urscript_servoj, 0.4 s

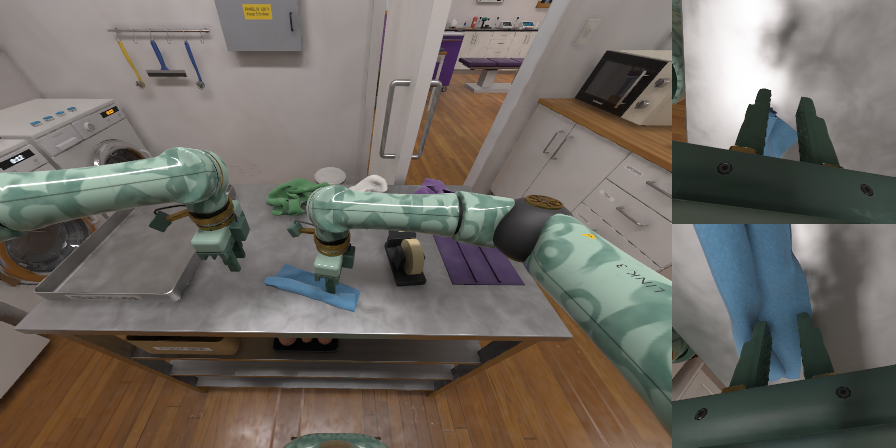R joints 86 11 -92 91 117 -105 35, 431 8 16, -11 0 -99, 97 -20 -11, 24. L joints 99 49 -95 114 121 -104 8, 448 212 82, -1 1 -100, 100 1 -1, 24. Torso joints 299. Base. Head 0 45. Camera 163 0 477, 71 0 -71, 0 -100 0
servoj([1.5052, 0.1880, -1.6031, 1.5864, 2.0405, -1.8374, 0.6146]) # right
rq_move(199) # right
servoj([1.7215, 0.8550, -1.6554, 1.9838, 2.1132, -1.8174, 0.1358]) # left
rq_move(199) # left
set_torso([0.299])
set_base([0.000, 0.000, 0.0000])
set_head([-0.0001, 0.7858])

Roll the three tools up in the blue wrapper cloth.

servoj([1.5117, 0.1918, -1.6043, 1.6003, 2.0348, -1.8386, 0.6169]) # right
rq_move(198) # right
servoj([1.6884, 0.7836, -1.6431, 1.9464, 2.0795, -1.7992, 0.0837]) # left
set_base([0.000, 0.000, 0.0002])
set_head([-0.0013, 0.7860])
